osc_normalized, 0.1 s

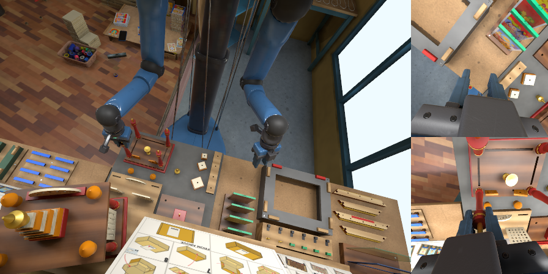R 451 -262 973, 0 0 -100, -14 99 0, 23. L 403 323 1034, 22 13 -97, 50 -86 0, 35. Base. Camera 764 64 1822, -47 1 -89, -22 97 13

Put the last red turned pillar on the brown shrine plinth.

[0.000, 0.000, 0.000, 0.000, 0.000, 0.000, 0.28, 0.000, 0.000, 0.000, 0.000, 0.000, 0.000, 0.26, 0.000, 0.000, 0.000]
